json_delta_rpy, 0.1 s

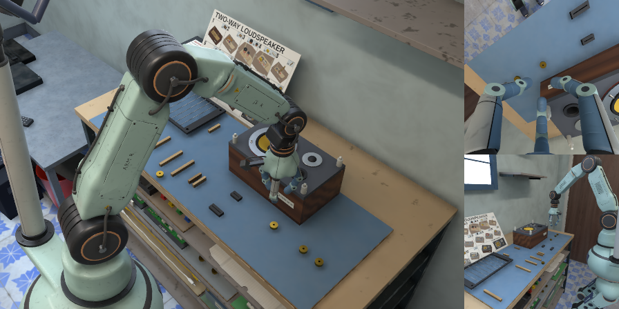R 427 -113 171, -1 0 -100, 87 50 0, 35, tips 0 -26 147, 22 13 146, -22 13 146. Base. Camera -233 -644 1115, 49 52 -70, 73 -68 0

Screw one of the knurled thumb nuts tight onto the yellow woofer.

{"arm": {"position": {"x": -0.3, "y": 0.2, "z": -19.6}}}
